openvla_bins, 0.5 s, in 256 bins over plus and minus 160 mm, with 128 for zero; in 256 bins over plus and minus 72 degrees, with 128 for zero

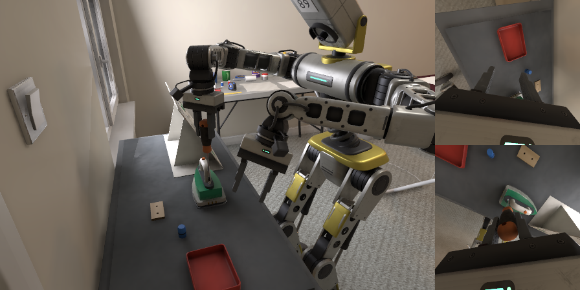R -35 -35 824, 5 90 43, -82 -21 54, 33. L 73 107 659, -33 92 24, -93 -36 9, 54. Base. Camera 574, -4 -90 -43

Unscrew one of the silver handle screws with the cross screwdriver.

128 133 130 128 120 124 1 128 128 128 128 128 128 125 128 128 128
